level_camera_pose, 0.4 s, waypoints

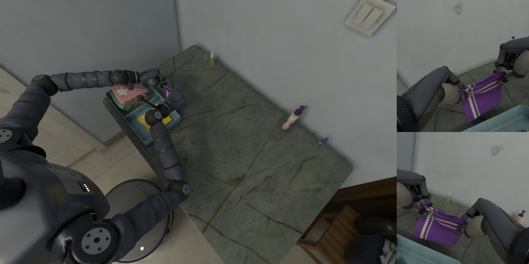R -120 727 553, 8 81 58, 67 -47 57, 0, tips 15 37 125, 17 52 126, 6 45 62, -10 43 56, -22 42 51. L -189 727 633, 58 81 -2, -67 47 -57, 0, tips 15 -38 126, 16 -54 126, 6 -45 63, -10 -43 56, -22 -42 51. Base. Camera 876, -2 90 44, 100 2 0
R470682388508581558567453557000t500500500i500500500m500500500r500500500l500500500 L453682408558581498433547443000t500500500i500500500m500500500r500500500l500500500 B500500500

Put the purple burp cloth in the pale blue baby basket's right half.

R446700368513578562564446555000t502521492i504479491r499500500 L429700388563578502435554446000t502477491i504521491r500501500
